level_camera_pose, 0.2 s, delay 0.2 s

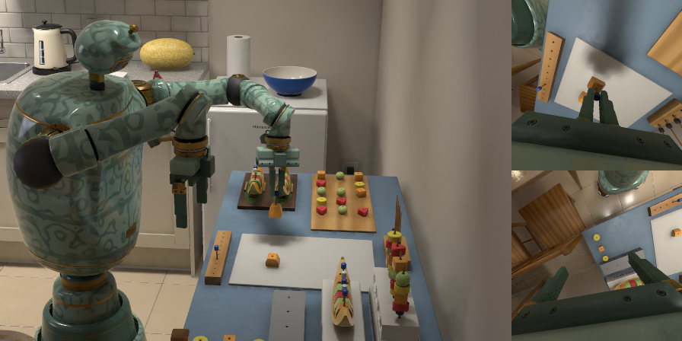R -123 591 1289, 0 100 0, 25 0 97, 110. L 61 761 1776, -2 99 -16, 99 5 16, 11. Base. Camera 1721, 0 37 93, 100 -1 0
R469648572500600500525500597110 L515690694498599484599505516011 B500500500

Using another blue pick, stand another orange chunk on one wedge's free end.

L518686720498599490599503516009
